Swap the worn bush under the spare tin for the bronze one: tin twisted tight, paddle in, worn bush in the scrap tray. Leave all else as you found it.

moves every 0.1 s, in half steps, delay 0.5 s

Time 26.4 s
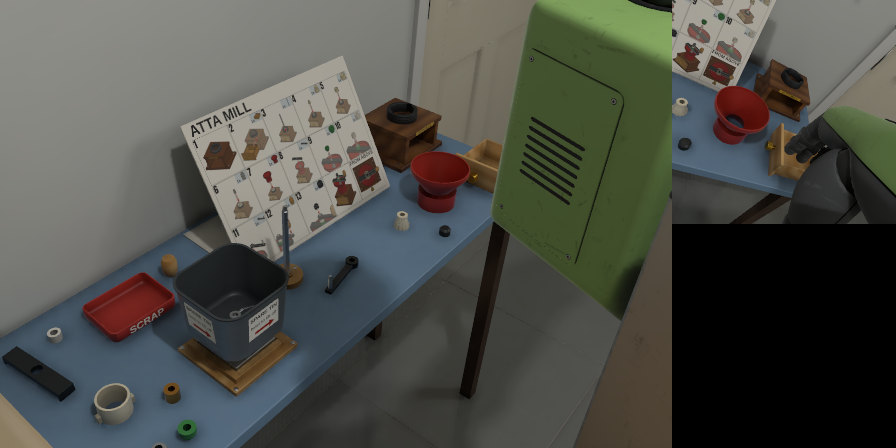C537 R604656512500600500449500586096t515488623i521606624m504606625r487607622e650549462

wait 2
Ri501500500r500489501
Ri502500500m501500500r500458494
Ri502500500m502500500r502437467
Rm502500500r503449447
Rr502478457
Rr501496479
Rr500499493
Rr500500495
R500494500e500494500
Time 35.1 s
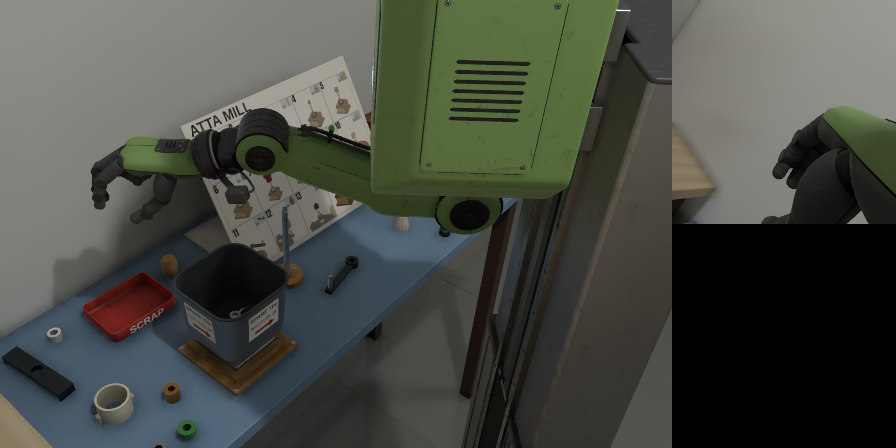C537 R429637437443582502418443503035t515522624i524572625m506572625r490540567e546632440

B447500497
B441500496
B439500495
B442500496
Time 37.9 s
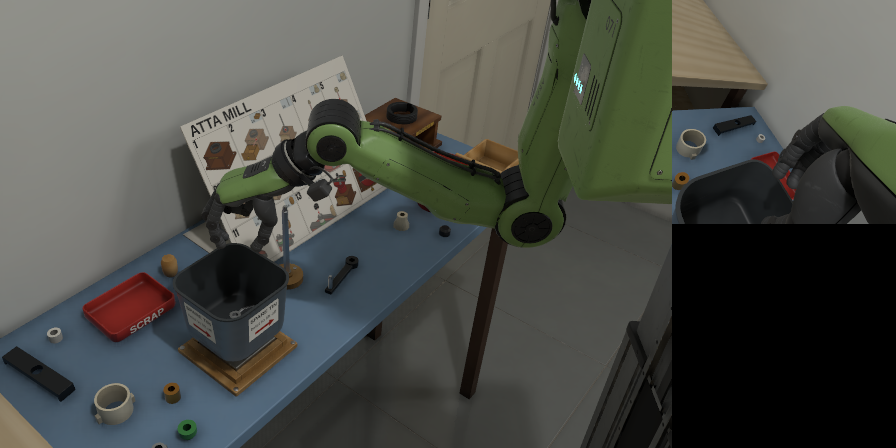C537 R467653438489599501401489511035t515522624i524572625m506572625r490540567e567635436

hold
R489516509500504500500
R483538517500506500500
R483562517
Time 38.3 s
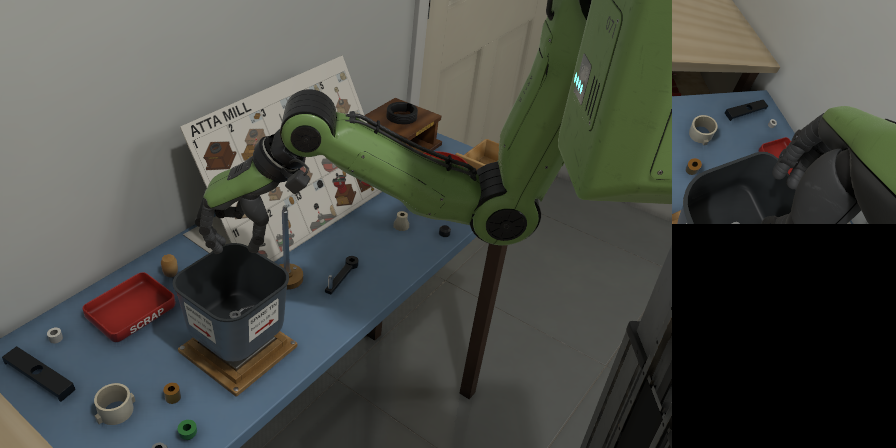C537 R466654438500600500401500511035t515522624i524572625m506572625r490540567e558633435

R489582512500502500500
R495592506
R499592501
R500588500
R500580500501498501500
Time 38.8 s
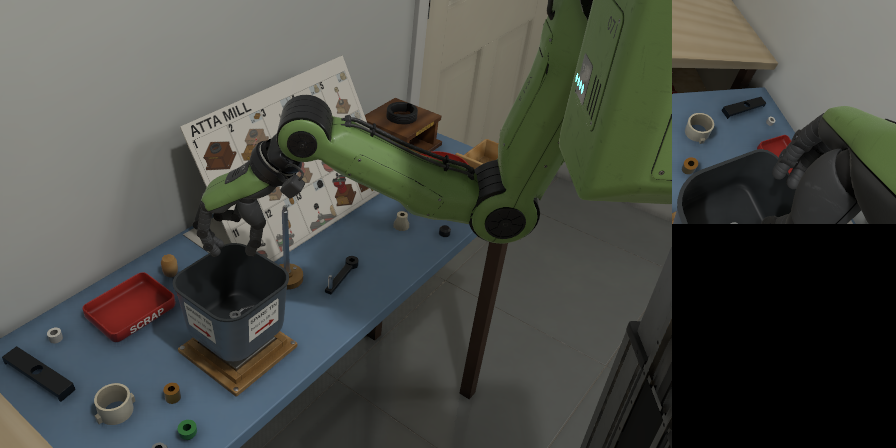C537 R465658439500600500401500513035t515522624i524572625m506572625r490540567e558633436

R500564500
R500548500
R500534500500500500500
R501526499
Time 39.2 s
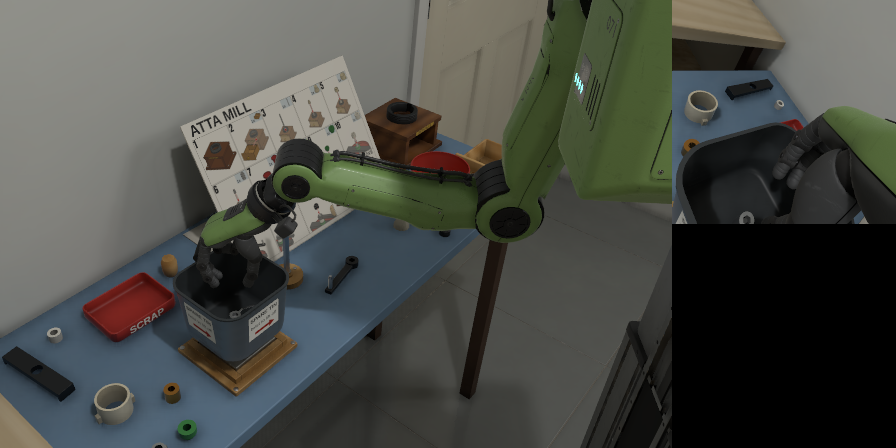C537 R463676441500600500401500514035t515522624i524572625m506572625r490540567e560634437

R500514500
R500504500
hold
hold
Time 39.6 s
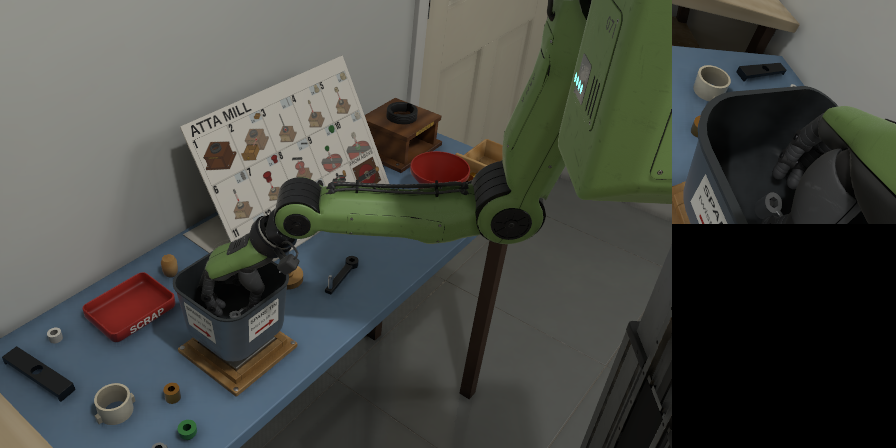C537 R463690441500600500401500513035t515522624i524572625m506572625r490540567e560634436

Rt500505500i500495500m500495500
hold
Rt500505500i500495500m500495500
Rt500505500i500495500m500495500
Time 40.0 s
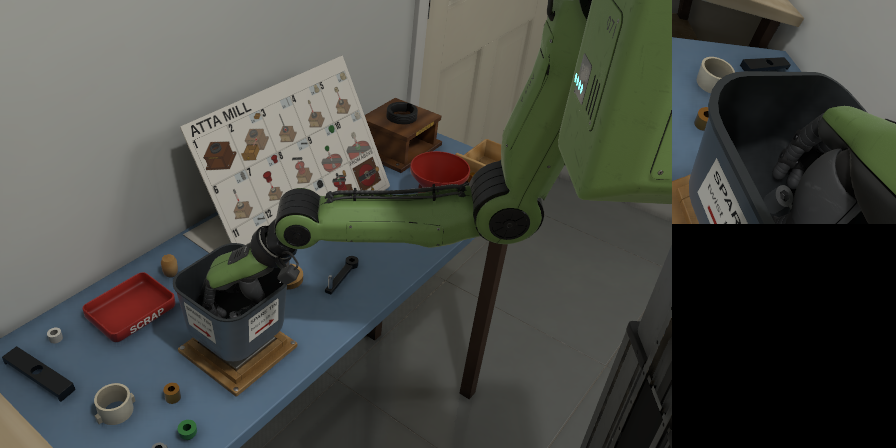C537 R463694441500600500401500513035t515522624i524572625m506572625r490540567e560634436

Rt500504500i500495500m500495500
Rt500504500i500495500m500495500
Rt500504500i500495500m500495500
Rt500504500i500495500m500495500
Rt500505500i500494500m500494500
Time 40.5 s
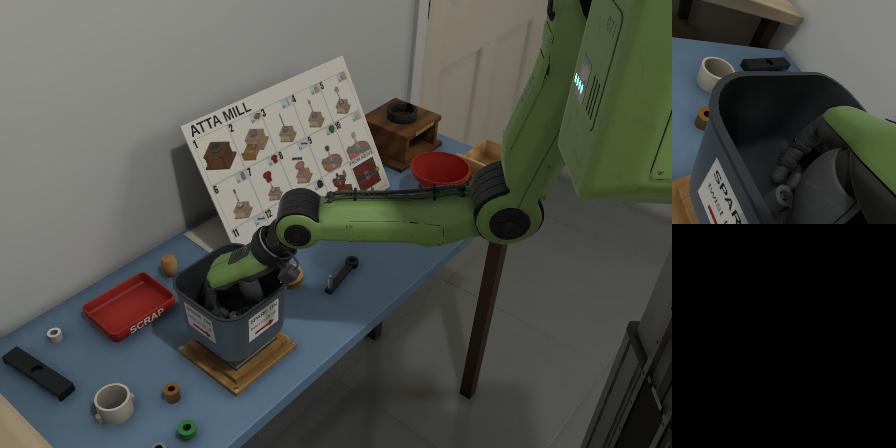C537 R463694441500600500401500513025t515527624i524567625m506567625r490540567e560634436

Rt500503499i500498499m500498499r500500499
Rt501510497i499496498m500496497r500500498
Rt501516494i498494497m500493496r500500497
R500488500t501517494i498492497m500492496r500500497
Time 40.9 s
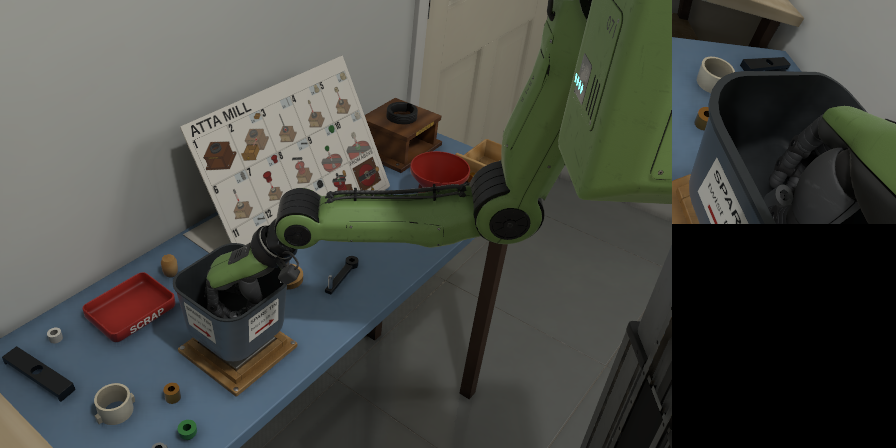C537 R463694441500600500401500513014t515532624i524561626m506561626r490540567e560634436

R500468500t501517494i498491497m500491496r500500497
R500444500r500500497
R500422500500502500500r500500497
R499406501r500500497
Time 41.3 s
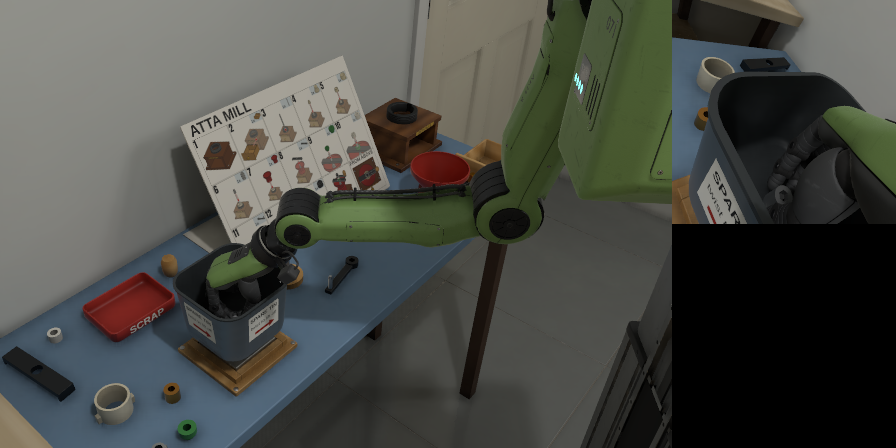C537 R463694441500600500401500513011t515533625i524559625m506559626r490540566e560634436

R499398501500502500500
R512404511502504507500r500501497
R531420525504506517500
R557454538505508521500
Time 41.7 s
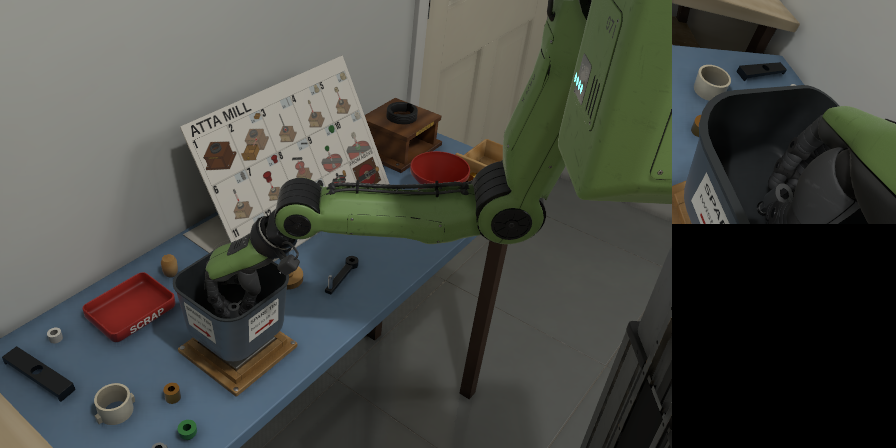C537 R463688441500600500401500513010t515535624i524559625m506559625r490540562e561634436

R576490544503508524500r500501499
R583522545499512516500
R579538544496516499500
R565554542493518483500r500501499
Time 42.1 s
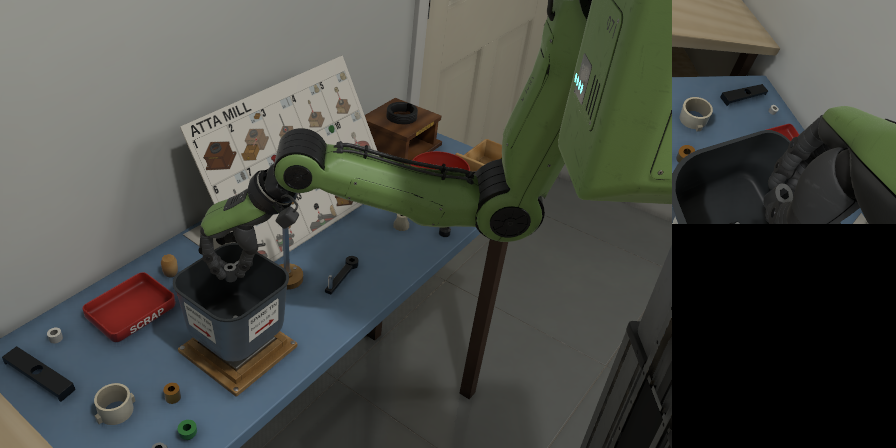C537 R464667442498600501401498515010t515534624i524559625m507559625r490540558e561634438

R549572535494518476500
R536586529496514478500
R525596520498506485500
R515602510498498493500
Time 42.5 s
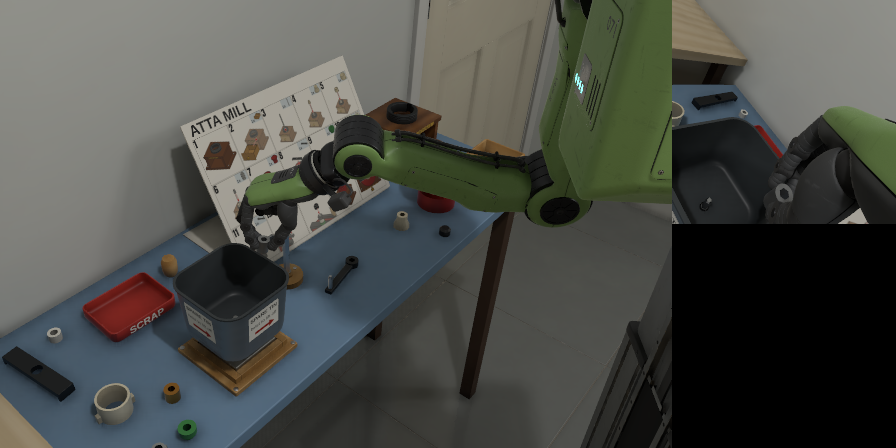C537 R478663451483599503404483522010t515534624i524559625m507559625r490542557e581633447

R507604504499494499500
R503594500500494500500
R501574499500494500500
R500554500
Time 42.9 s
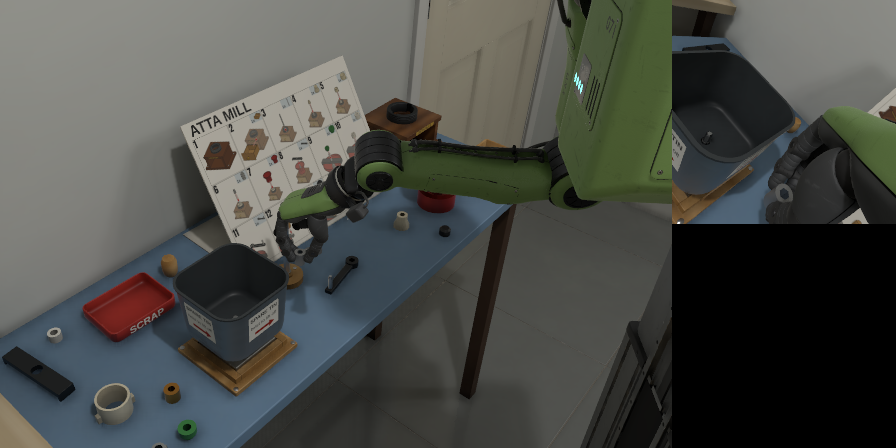C537 R490677458497600500406497534010t515534624i524559625m507559625r490543556e588631453

R500540500
R500524500500498500500
R500510500
hold
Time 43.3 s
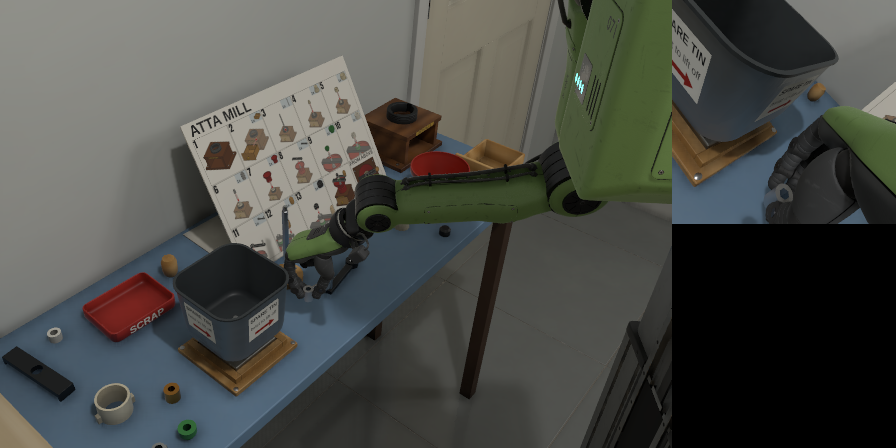C537 R492699459500600500405500532010t515534624i524559625m507559625r490543556e587632450

hold
hold
Rt501508498i499495499m500496499
Rt500499500i500499500m500499500
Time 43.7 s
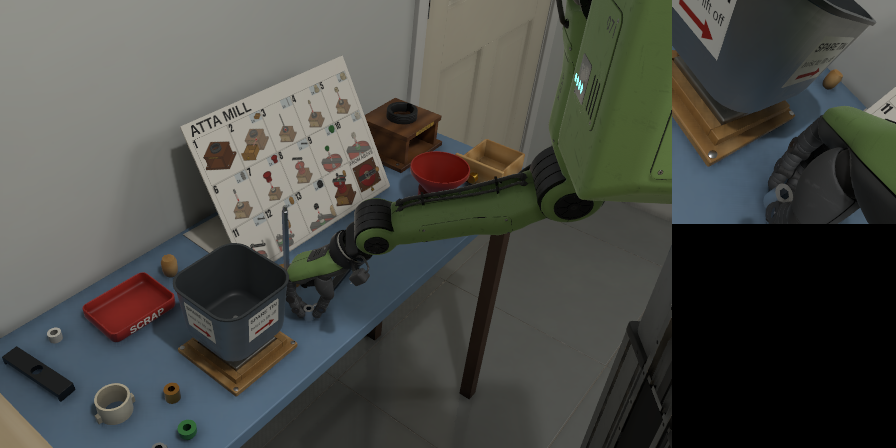C537 R492708459500600500405500530010t515534624i524559625m507559625r490543556e584633448

R500498500t500498500i500501500m500501500
Rt500498500i500503500m500503500
Rt500498500i500504500m500504500
Rt500493500i500509500m500509500r500499502
Rt500494500i500507500r500499505
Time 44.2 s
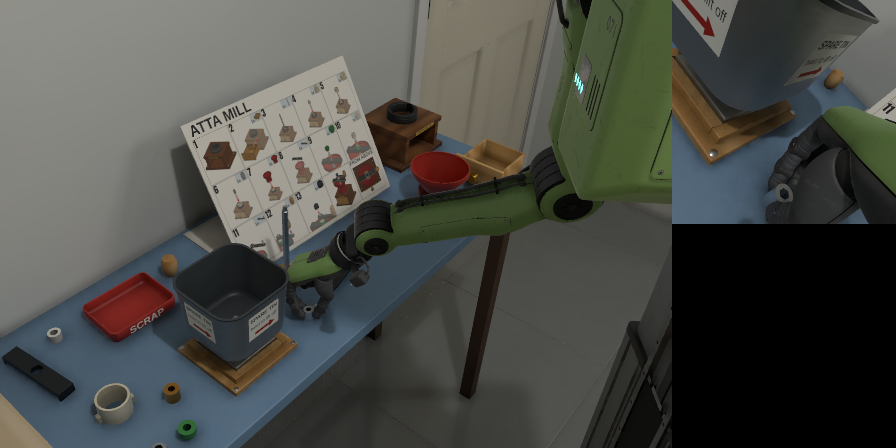C537 R492708459500600500405500530010t515534624i524559626m507559625r490543556e584633448

Rr500499505
Rm500501500r500499506
Rt500499500r500499505
Rr500499504
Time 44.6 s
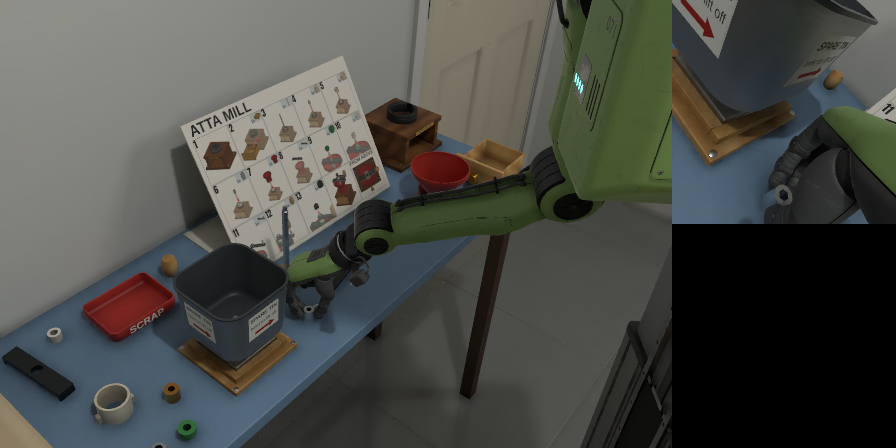C537 R492708459500600500405500530016t515531624i524562626m507562626r490543556e584633448

Rr500499503
hold
Rr500500501
hold
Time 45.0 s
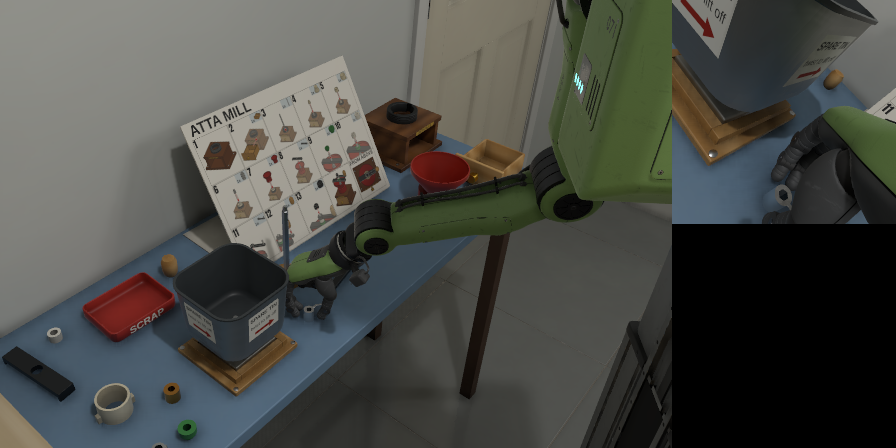C537 R492708459500600500405500530029t515526624i524569626m507569626r490541561e584633448

R500484500t500492500i500507500m500507500
R500458500500502500500
R500428503500504500500t500494500
R500404500500506500500
R499392499500508500500
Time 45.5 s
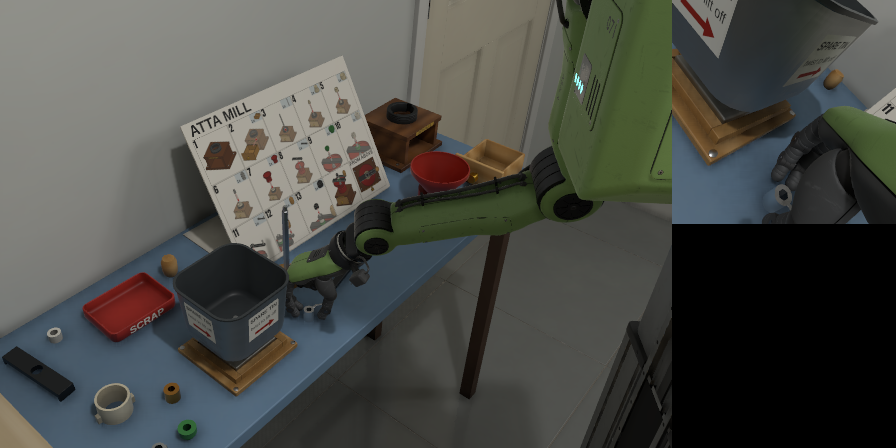C537 R492708459500600500405500530029t515525624i524569626m507569626r490540566e584633448

R499388499500510500500
R491390498498514496500
R481394494497518492500
R469414486491522486500
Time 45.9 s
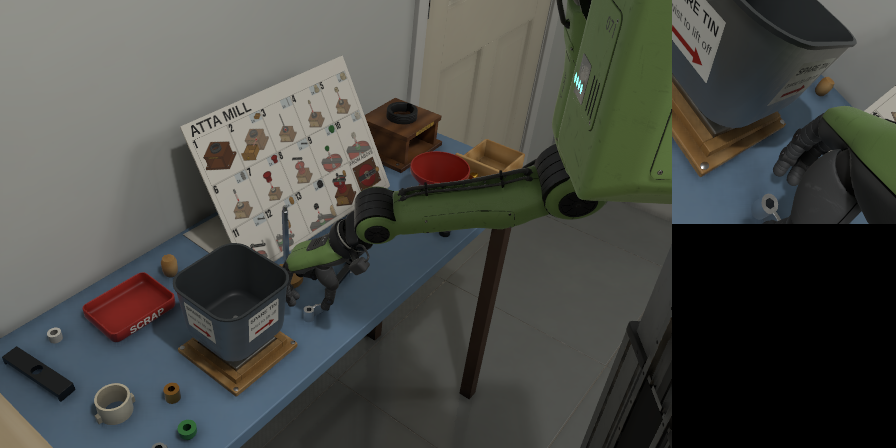C537 R492700460500600500405500531043t515518624i524576626m507575626r490540566e587632450

R459442477486524480500
R451470467483522474500
R447488463480520471500
R447498461480518471500
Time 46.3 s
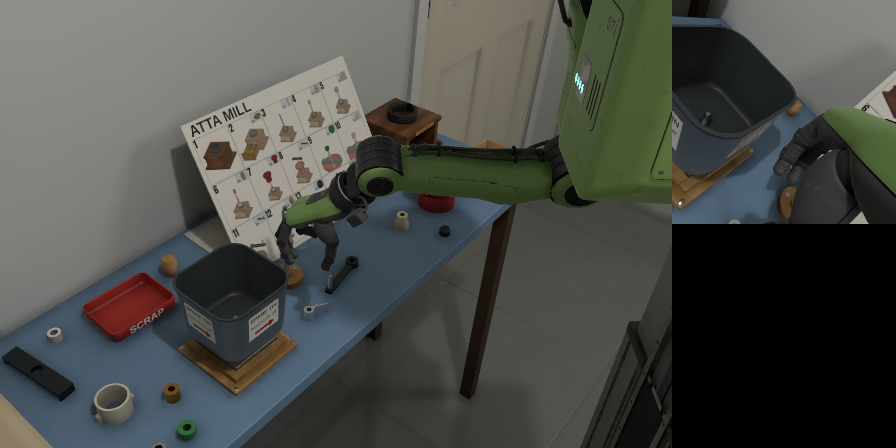C537 R491676459501600499408501538044t515517624i524576626m507576626r490540566e588631454

R445500459480516471500
R445500456481516470500
R446500452483514468500
R455498454484512473500
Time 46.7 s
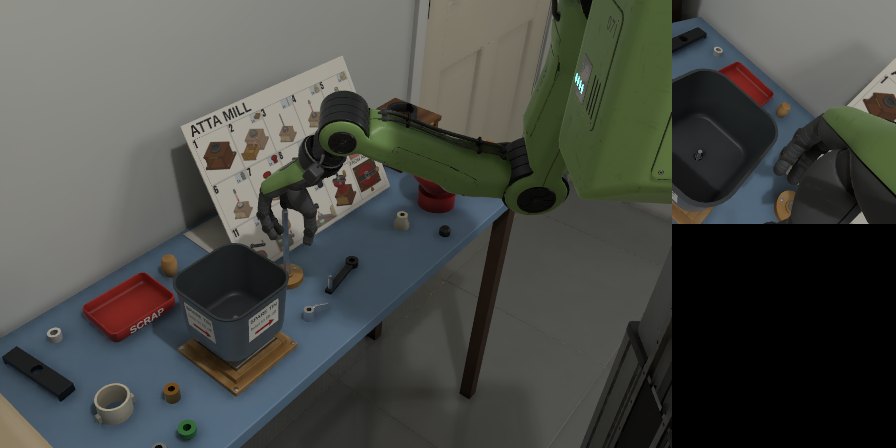C537 R484663455513599489416517552044t515517624i524576626m507576626r490540566e569633450

R465496464489510479500
R480496477494506486500
hold
hold
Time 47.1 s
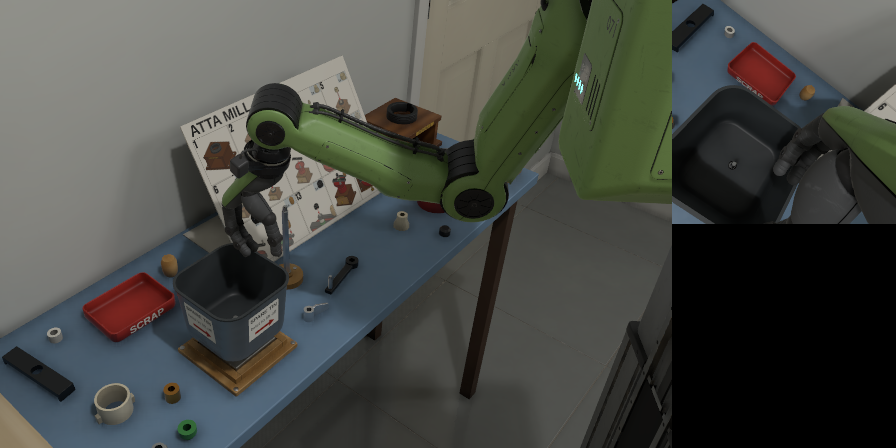C537 R473662445531591472430542558044t515517624i524576626m507576626r490540566e546629443

hold
R500500500
R499504499t500497500i500503500m500504500
R500526500t500494500i500506500m500507500
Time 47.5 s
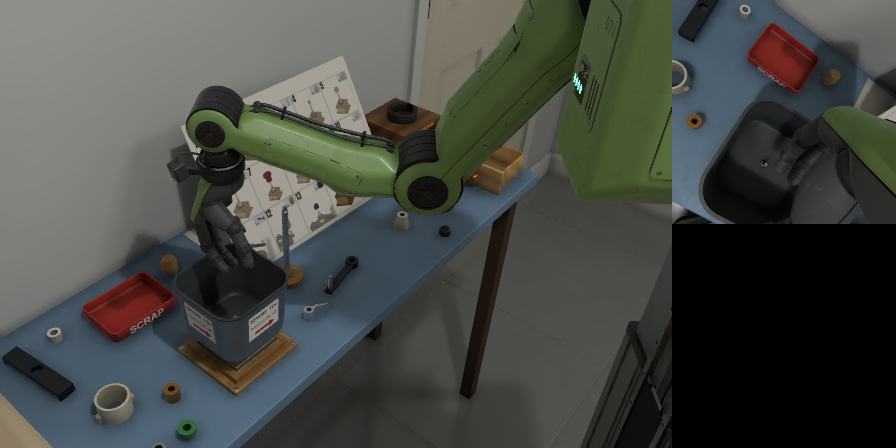C537 R466662437544582462442558558044t515517624i524576626m507576626r490540566e532623438

R500554500
R500580500
R499594501
R499584501
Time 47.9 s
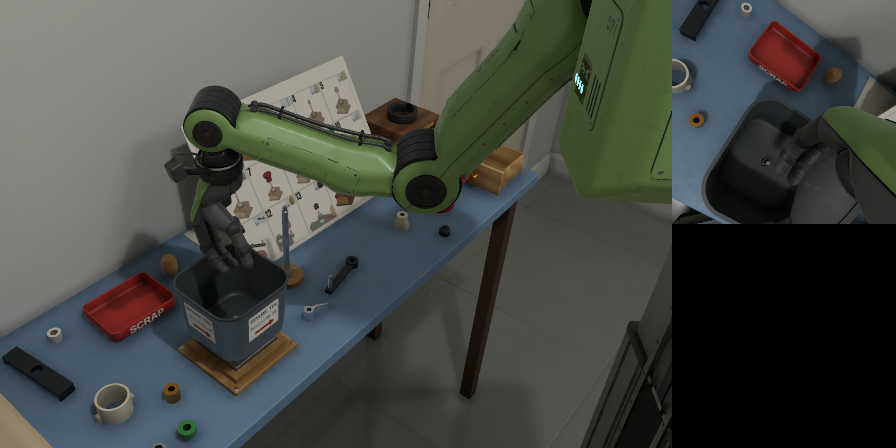C537 R466661437544581462443558558044t515517624i524576626m507576626r490540566e531623438

R500560500
R501532501
hold
hold
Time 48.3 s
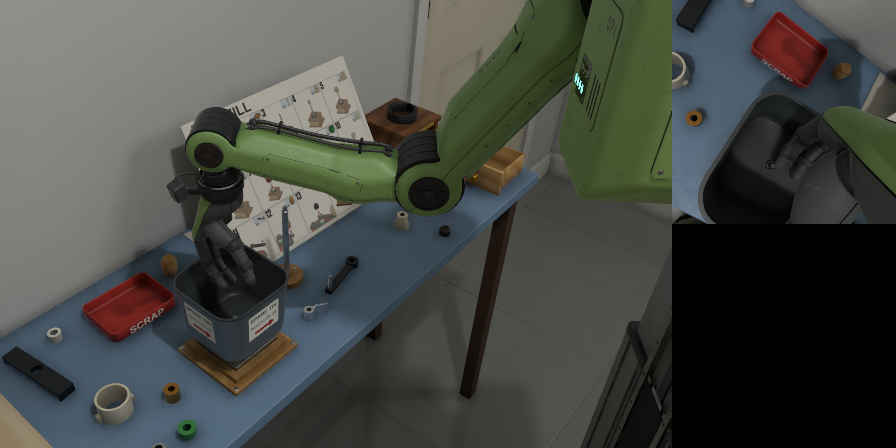C537 R466672437544581462443558557055t515512624i524582626m507582626r490540566e533623438

hold
R499500501t500497500i500503500m500503500
R497502500t500488500i500512500m500511500
R497502500t500480500i500520500m500519500
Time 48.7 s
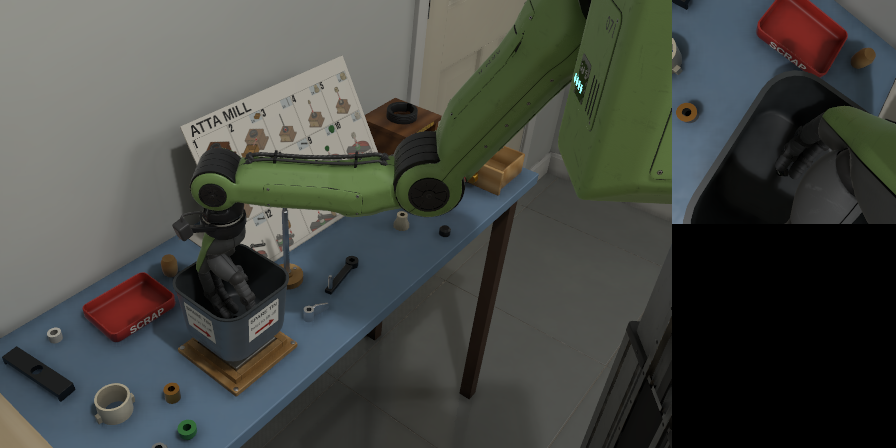C537 R466685437544581461443559557056t515512624i524582626m507583626r490540566e533623437

R499502501t500480498i500517499m500520499
R499502501t500484497i500510498
R500504500t500484496i500504499m499508499
Rt501482495m499509498
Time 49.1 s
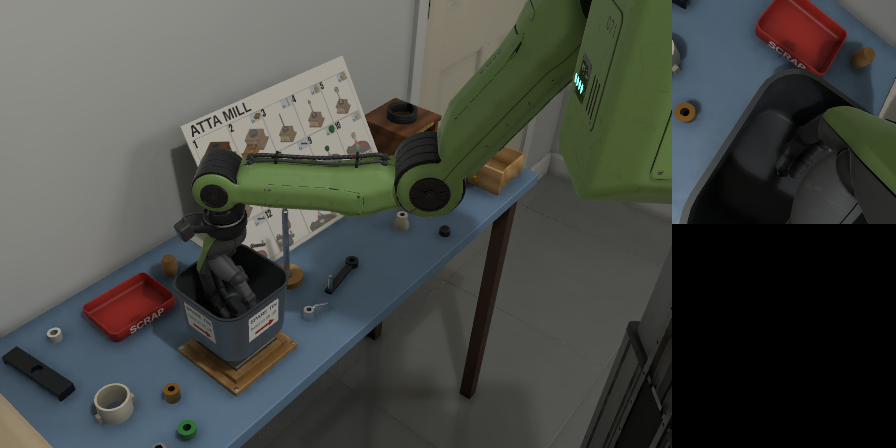C537 R466685437544581462442558557059t515510624i524584626m507584626r490540566e533623437

R501504501500498500500t501480495m500510498
R501504501500490500500t502478493m500510497
R503504503500482500500t502478493m500511497
R504504501500472500500t501475491m500512496
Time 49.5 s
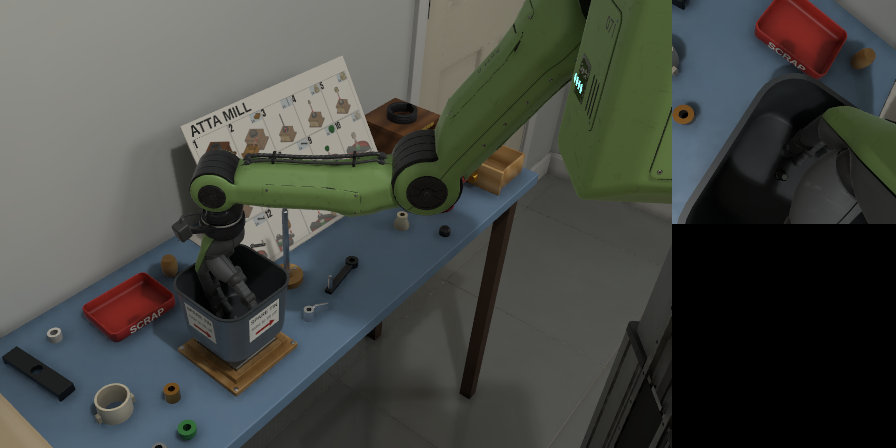C537 R465686437544581461443558558086t514500625i524601626m507600627r490540566e532623438

R504504498499464499500t499473489m502514495
R503504497499460499500t495470488m503515494
R503504497499458499500t494468487m503516494
R502504494499456499500t491466485m504518493
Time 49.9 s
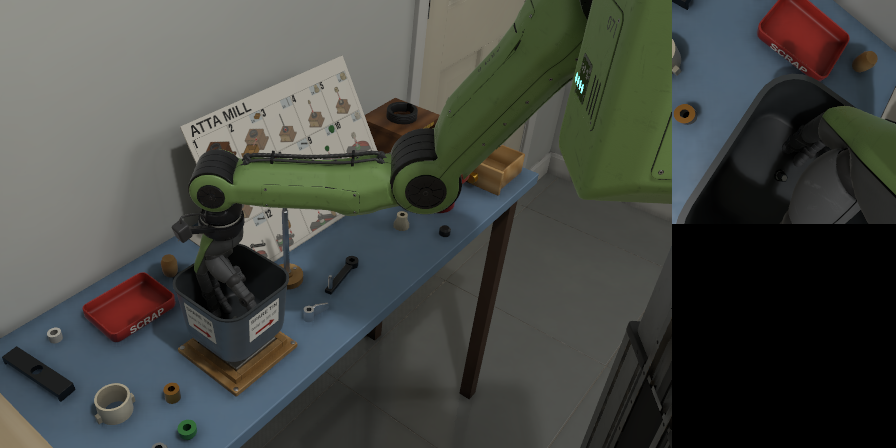C537 R465686438545581463441558555088t516500626i524605624m505600627r490540566e531622438

R502504494499456499500t491463484m504520493
R504504496497458497500t491462482m503521492
R503504497498460496500t493460481m501521492
R503504497498468496500t495459480m500521492
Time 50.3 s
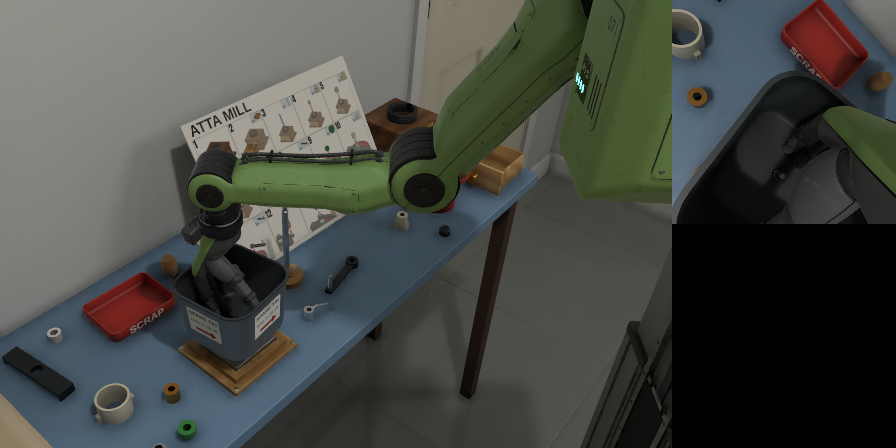C537 R466686439552581474430558542087t522501627i524605624m505599627r490540566e531622438

R504504498500478497500t497458480m499522491
R501506499499488499500t499458480m498522491
Rt500458479m498522490
R501504499500498497500t501458480m497523490
